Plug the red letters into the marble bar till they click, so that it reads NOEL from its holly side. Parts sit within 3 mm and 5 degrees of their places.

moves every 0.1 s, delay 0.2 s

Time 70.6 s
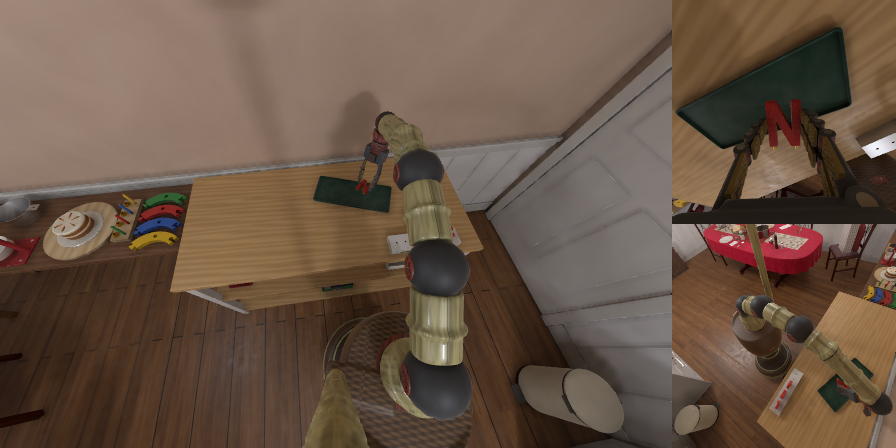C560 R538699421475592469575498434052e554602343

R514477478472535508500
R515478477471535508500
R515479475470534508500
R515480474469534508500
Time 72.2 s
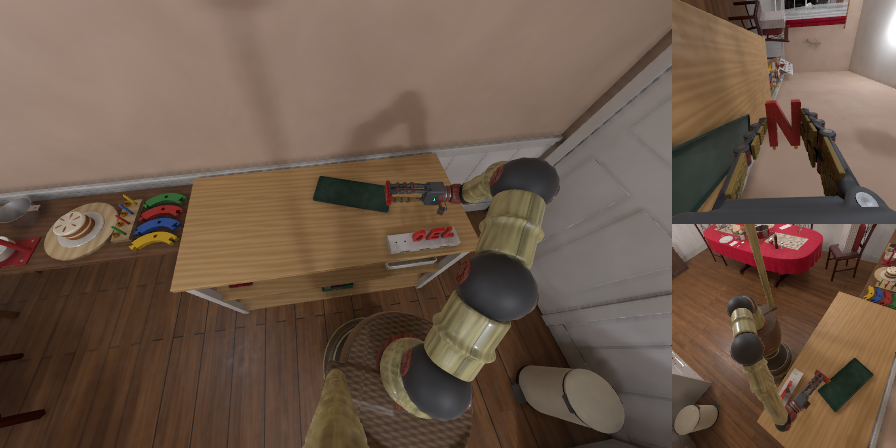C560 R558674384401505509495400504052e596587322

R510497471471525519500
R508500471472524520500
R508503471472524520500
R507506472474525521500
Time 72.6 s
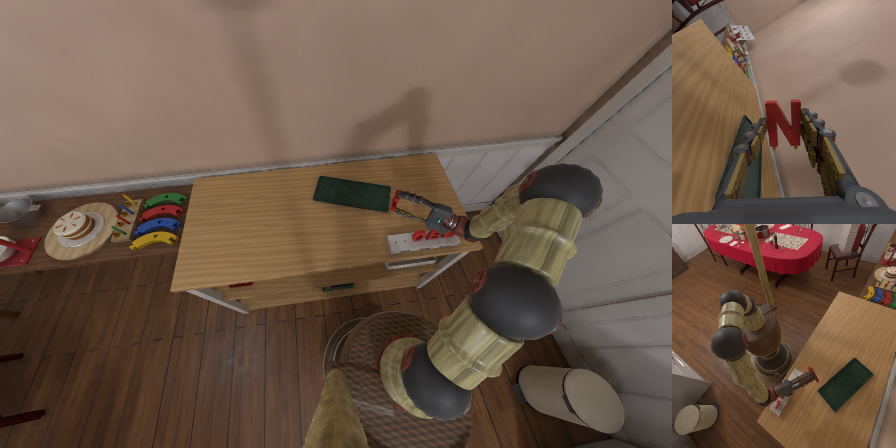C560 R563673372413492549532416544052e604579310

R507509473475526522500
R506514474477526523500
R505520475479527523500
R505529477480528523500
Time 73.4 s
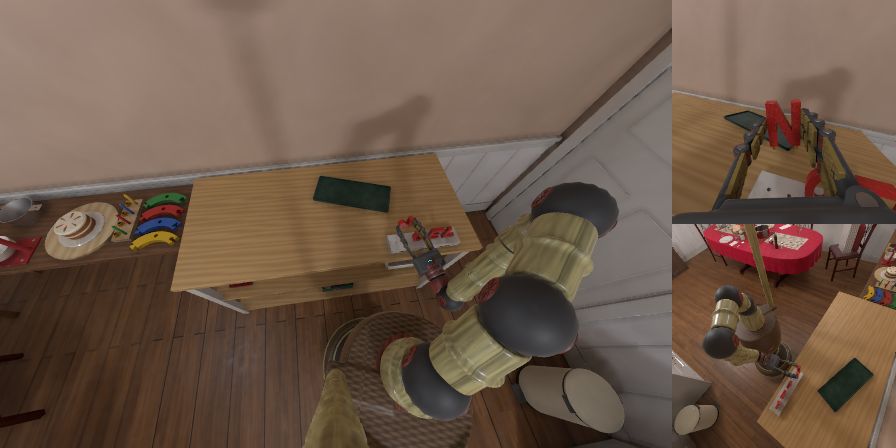C560 R570689353474502597596490526052e606591310

R501520498498505503500
R501508500
R500502500500501500500
hold
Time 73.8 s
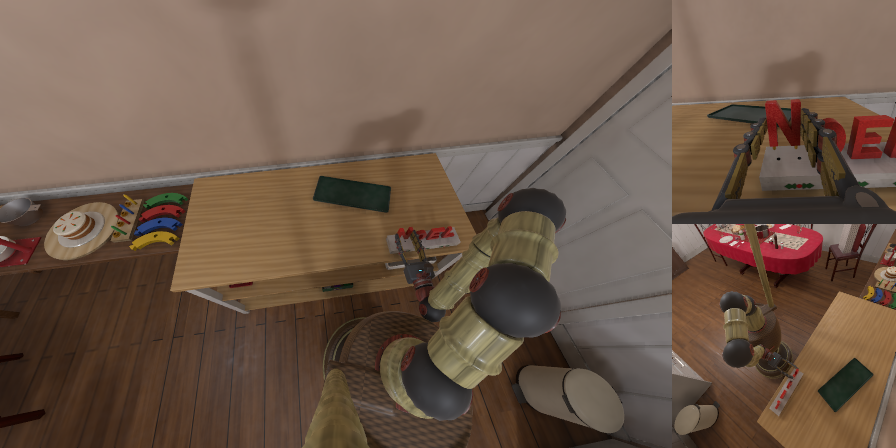C560 R571701351487507599599500513052e604601315

hold
hold
Re502502508
Re502502508
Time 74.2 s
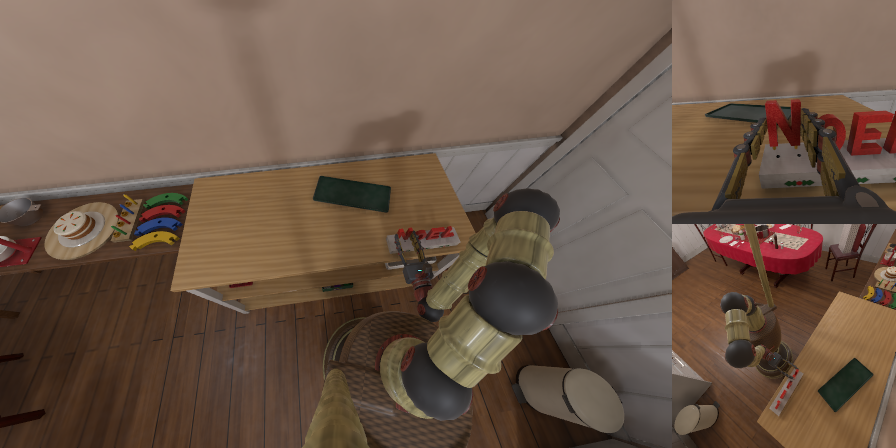C560 R571701351487507599599500513052e603601316

hold
R500499499
R502501498
R504504497
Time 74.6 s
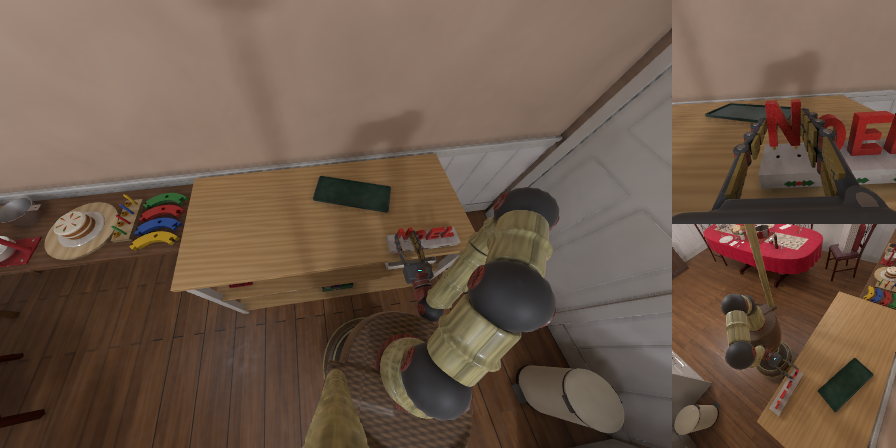C560 R571701351487507599599500513052e604602317

R504505497
R502504499
R500503500
R500503500
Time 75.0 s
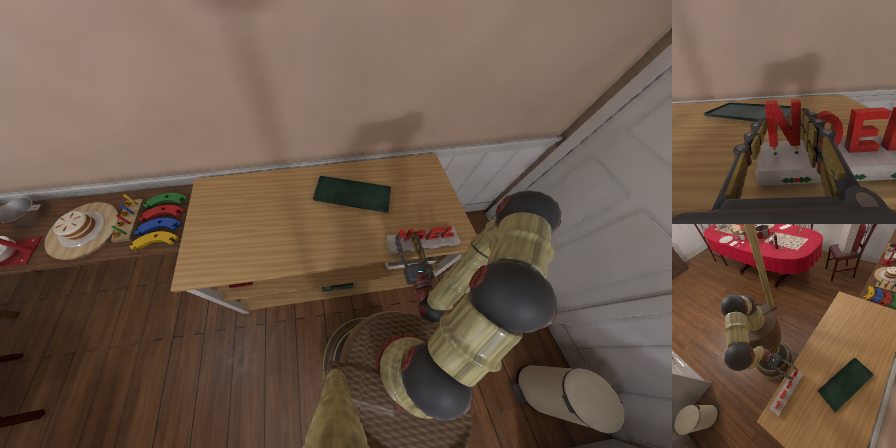C560 R572703351487507599599500513052e606604316

R499503499
R500503499
R500503499
R500504499
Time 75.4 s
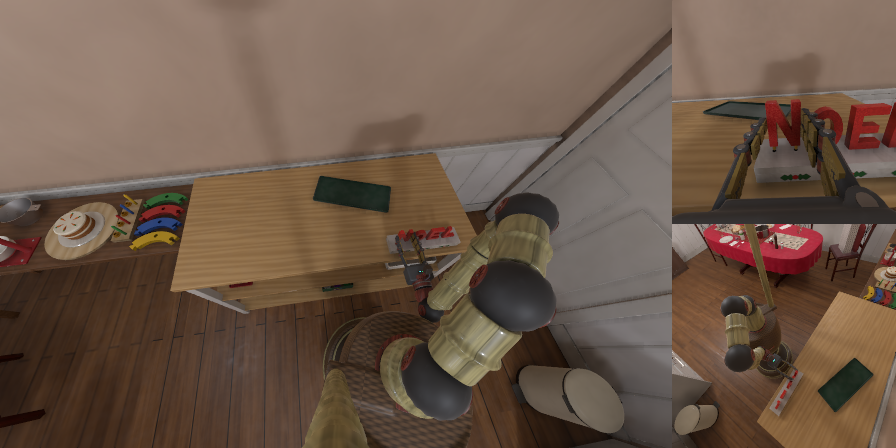C560 R572705351487507599599500513052e607606316

hold
hold
hold
hold
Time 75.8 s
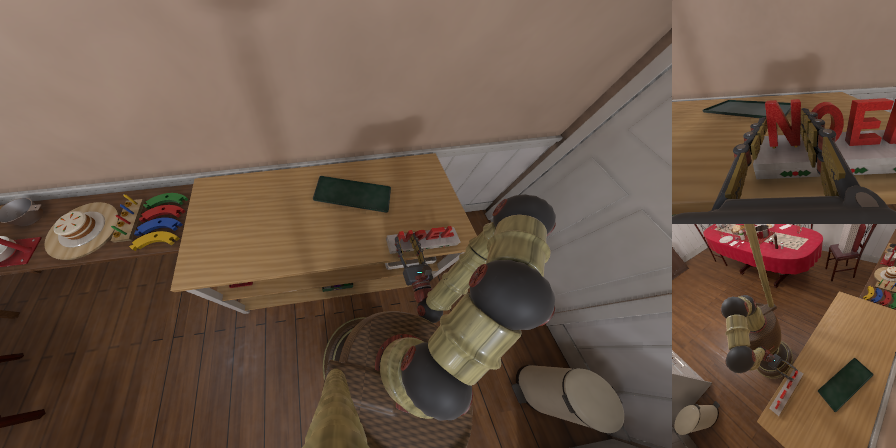C560 R572706351487507599599500513052e607608317

hold
R499499500
R498499500
hold
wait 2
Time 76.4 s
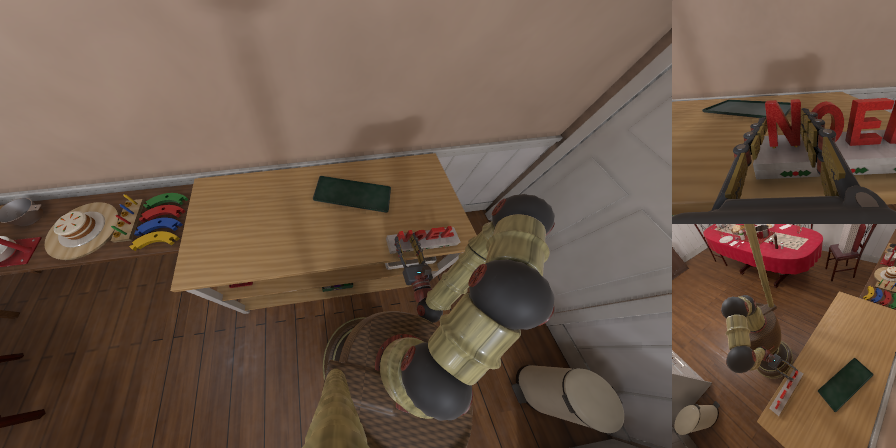C560 R572707351487507599599500513052e606608317

R499501499
R499503499
R499506499499500500500
R499506498498500500500
R499507498496500499500
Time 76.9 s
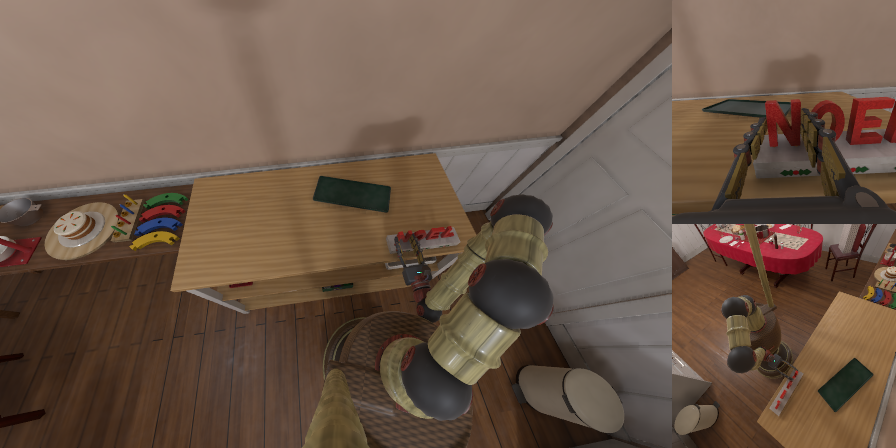C560 R572708351487507599599500513052e606609318

R499508498
R499508498495500500500
hold
hold
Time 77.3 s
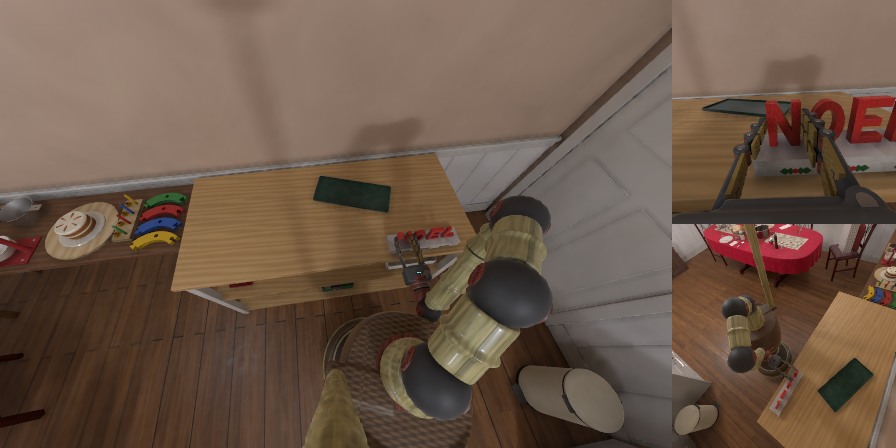C560 R572708352487506599599499513052e607610319

R498505499496500500500
R499502499497500500500
R499499500498500501500
R499497500499500501500
R499496500
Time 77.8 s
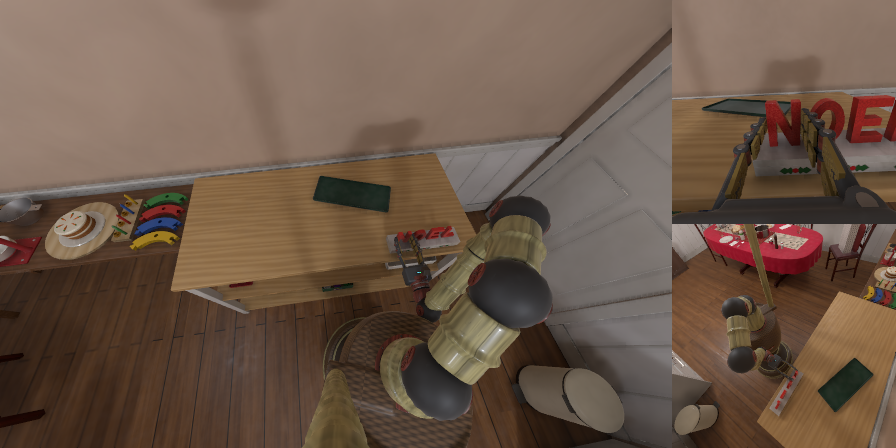C560 R572708351487506599599499513052e606610318

hold
hold
hold
R499498499500500500500
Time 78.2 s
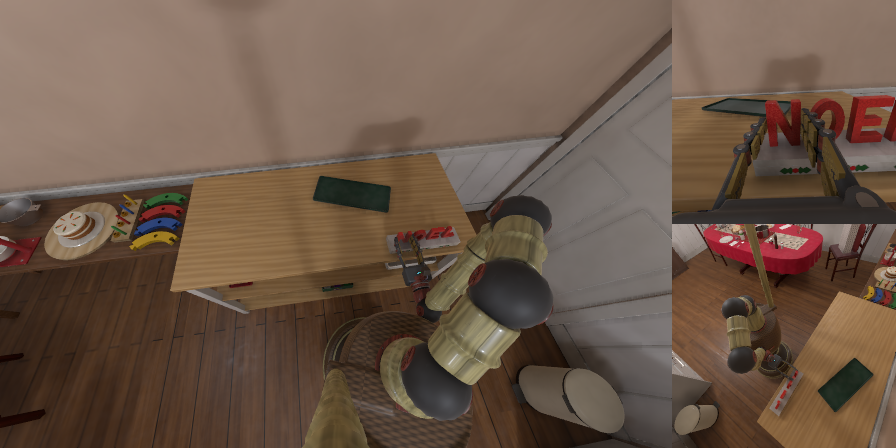C560 R572708351487507599599499513052e606609317

hold
hold
hold
R499498499500500500510
R499498499500500500507
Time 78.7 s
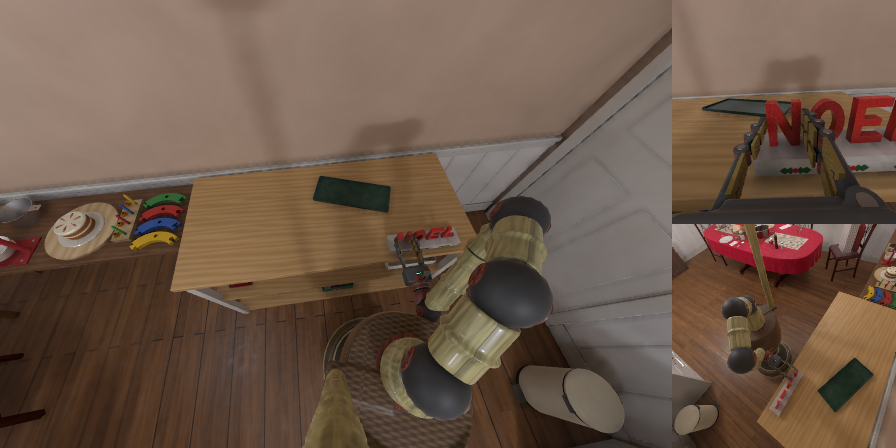C560 R572708351487506599599499513052e606610317

hold
R499498499499500500500
hold
hold
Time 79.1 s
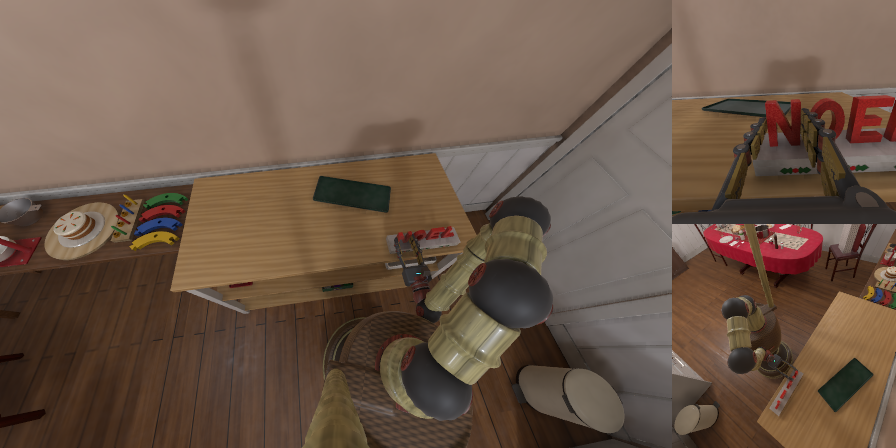C560 R572708350487506599599499513053e606610317

hold
hold
R501497493500500501500
R501495487500499501500
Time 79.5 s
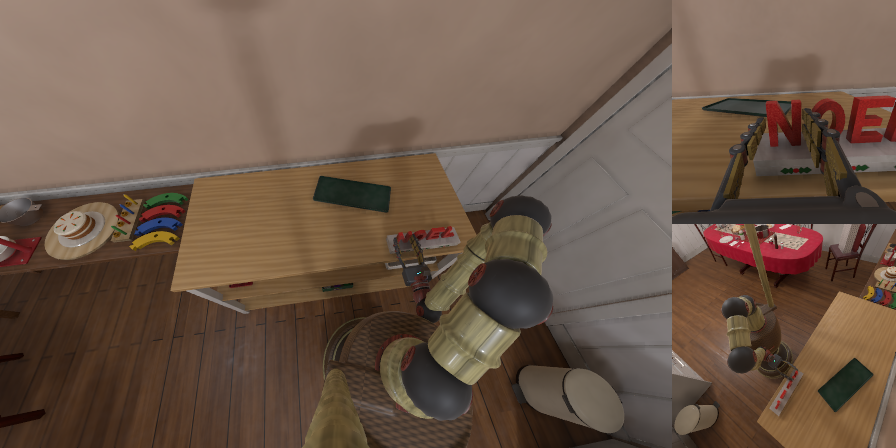C560 R572708351487507599599499513060e606609317

R503490484497497502500
R504483485494493502520
R504474487488489503500
R504469487483486502500
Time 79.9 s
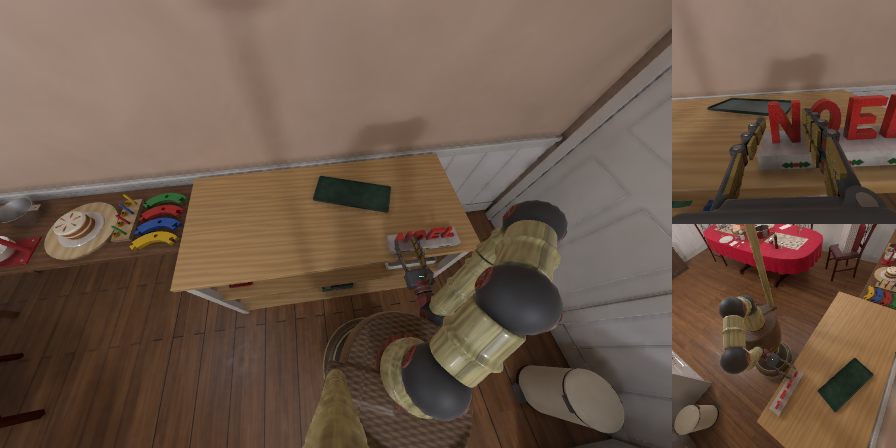C560 R573705345483511598599502517060e614603309

R503465488477487500500
R502466487472490497500
R501470488472496493500
R500475490474502490500
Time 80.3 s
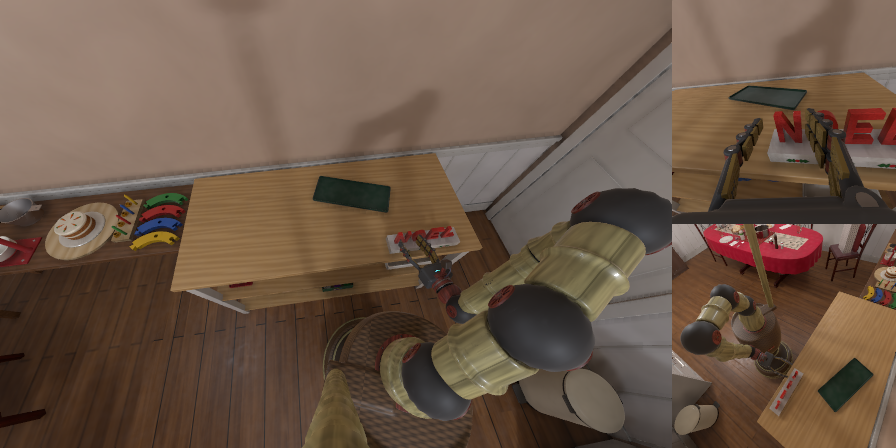C560 R573693341468538587595511530077e608564292

R499480491477506489500
R499483493481508489500
R499488494486509490500
R499492497491508492500e455483473
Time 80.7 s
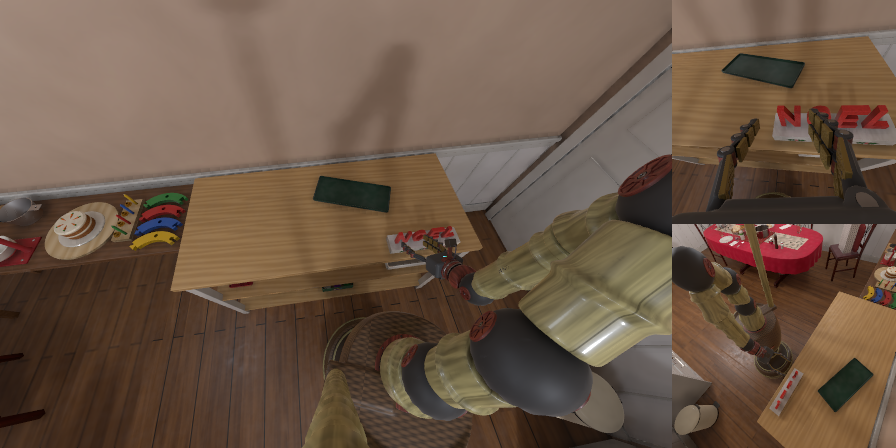C560 R575684338480567572597506522080e579535276

R499495498495505495500e472492481
R500497498497502498500
R501498499
R501499499500500500500
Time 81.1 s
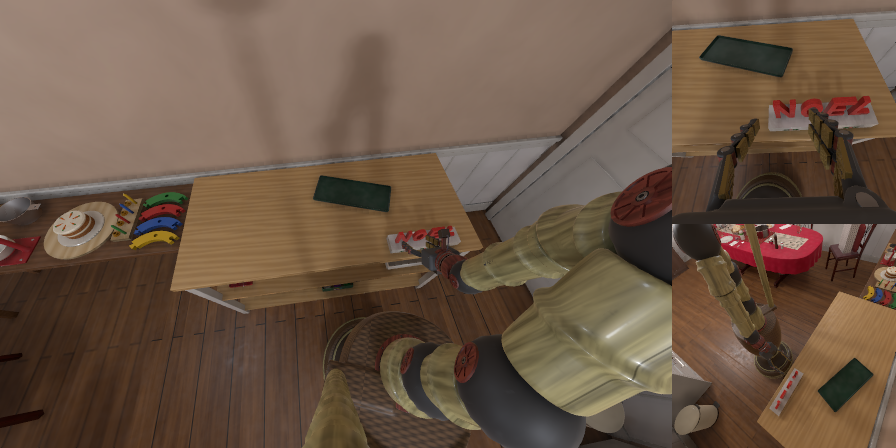C560 R574682337491574566599500513080e567530268

hold
hold
R500498499
hold
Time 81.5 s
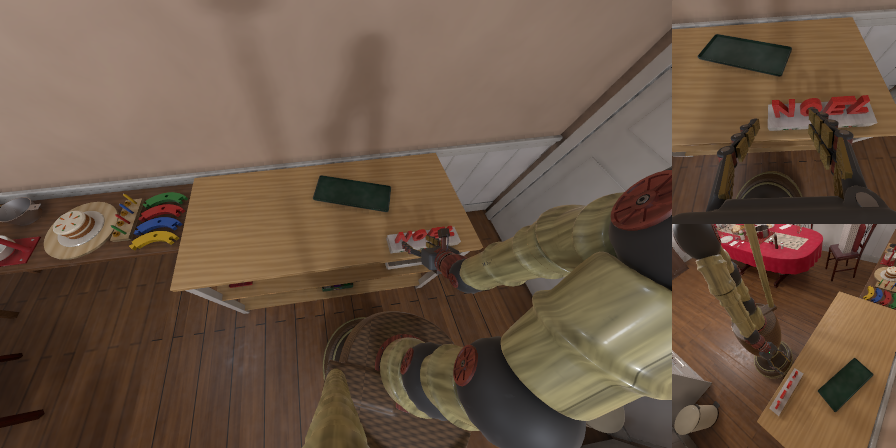C560 R574682337491574566599500513080e566530268

hold
hold
hold
hold
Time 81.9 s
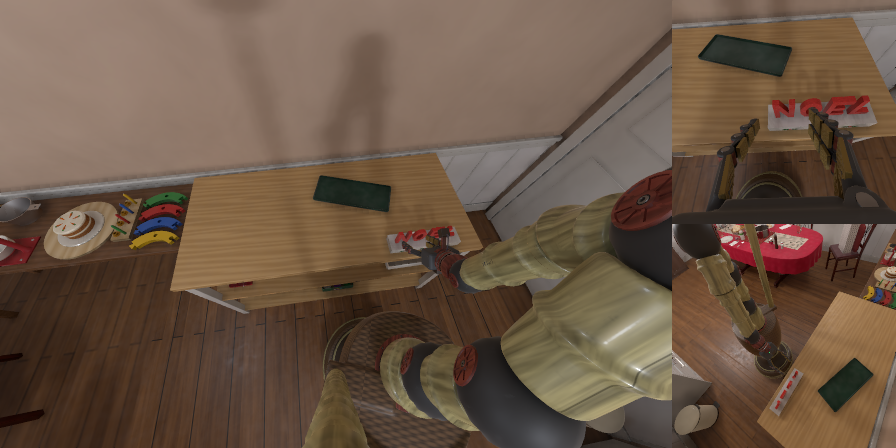C560 R574682337491574566599500513080e566530268

hold
hold
hold
hold
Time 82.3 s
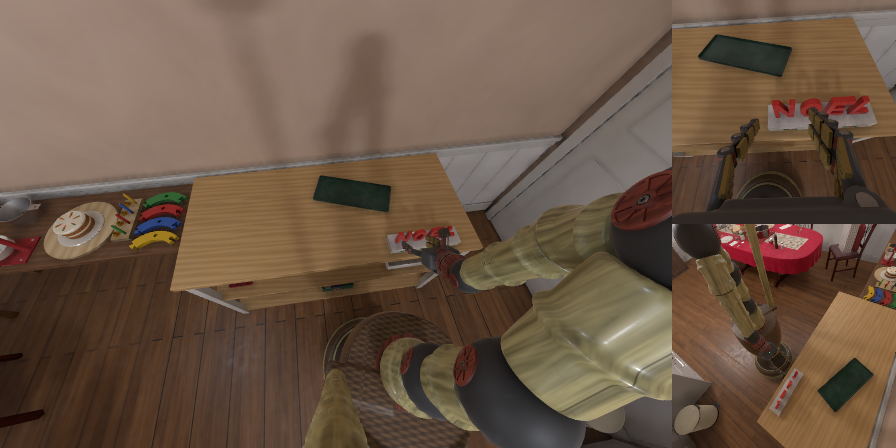C560 R574682337491574566599500513080e566530268

done
